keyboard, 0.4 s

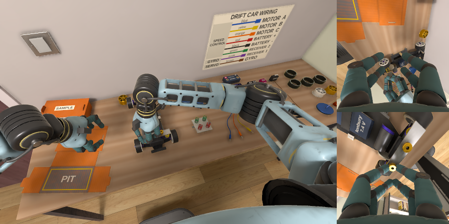R -83 520 278, -11 99 -13, 76 0 -65, 10, tips 19 -14 131, 19 13 131, -19 5 130, -19 -6 130. L -240 454 252, 15 89 43, -4 -43 90, 36, tips 19 26 131, 19 -26 131, -19 -26 131, -19 26 131. Base. Head -17 53. Camera 656, 0 80 60, 100 0 0

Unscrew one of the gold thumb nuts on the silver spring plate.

R> d14 s2 q48 x10 L> x1
